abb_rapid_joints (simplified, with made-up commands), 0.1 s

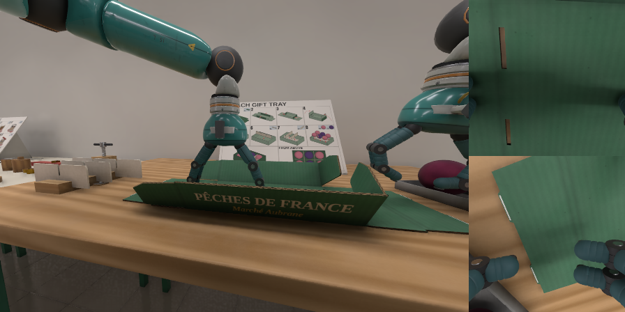R joints 122 85 -87 116 102 -72 -20, 492 -219 41, 8 14 -99, 23 96 15, 44, tips 0 -31 130, 12 30 131, -12 30 130. L joints 134 60 -101 109 -76 72 -17, 488 108 16, 1 0 -100, 1 -100 0, 126, tips 0 75 145, 12 -74 147, -12 -74 147. Torso joints 335. Base. Camera 178 20 118, 97 21 -12, 21 -98 0
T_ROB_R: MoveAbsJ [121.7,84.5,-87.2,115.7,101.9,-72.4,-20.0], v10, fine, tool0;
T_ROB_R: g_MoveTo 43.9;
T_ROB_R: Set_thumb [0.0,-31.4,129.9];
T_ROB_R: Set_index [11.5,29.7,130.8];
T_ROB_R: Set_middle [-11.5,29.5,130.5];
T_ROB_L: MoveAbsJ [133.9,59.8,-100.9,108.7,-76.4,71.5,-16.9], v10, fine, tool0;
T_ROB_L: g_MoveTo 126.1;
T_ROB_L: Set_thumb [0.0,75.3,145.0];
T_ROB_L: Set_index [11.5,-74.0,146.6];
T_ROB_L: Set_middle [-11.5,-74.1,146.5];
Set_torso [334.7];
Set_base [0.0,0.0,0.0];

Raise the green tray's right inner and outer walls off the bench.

T_ROB_R: MoveAbsJ [117.9,83.6,-88.5,115.2,97.8,-69.3,-19.5], v300, fine, tool0;
T_ROB_R: g_MoveTo 44.1;
T_ROB_R: Set_thumb [0.0,-31.5,129.9];
T_ROB_R: Set_index [11.5,29.2,131.0];
T_ROB_R: Set_middle [-11.5,29.7,130.5];
T_ROB_L: MoveAbsJ [132.4,59.3,-101.8,108.6,-77.6,70.3,-16.7], v100, fine, tool0;
T_ROB_L: g_MoveTo 116.9;
T_ROB_L: Set_thumb [0.0,69.8,147.4];
T_ROB_L: Set_index [11.5,-71.4,147.7];
T_ROB_L: Set_middle [-11.5,-65.1,149.9];
Set_base [-0.1,0.0,0.0];
